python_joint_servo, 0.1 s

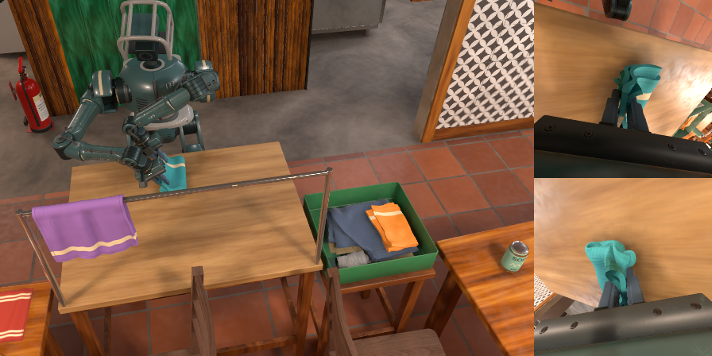R joints 80 29 -76 93 101 -78 -121, 458 -15 842, -13 46 -88, 0 -89 -46, 12. L joints 120 -11 -114 100 115 -88 95, 328 -11 844, 12 48 -87, 1 88 48, 13. Torso joints 253. Base. Camera 1934 59 2242, -70 16 -69, 21 98 1
right.servo_j([1.390, 0.508, -1.333, 1.621, 1.757, -1.364, -2.104])
right.gripper.move(0.012)
left.servo_j([2.096, -0.192, -1.986, 1.744, 2.001, -1.542, 1.662])
left.gripper.move(0.013)
torso.move(0.253)
base.move(0.000, 0.000, 0.000)

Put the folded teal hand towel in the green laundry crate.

right.servo_j([1.445, 0.457, -1.326, 1.594, 1.767, -1.415, -2.057])
right.gripper.move(0.008)
left.servo_j([2.138, -0.108, -1.945, 1.803, 2.013, -1.549, 1.648])
left.gripper.move(0.008)
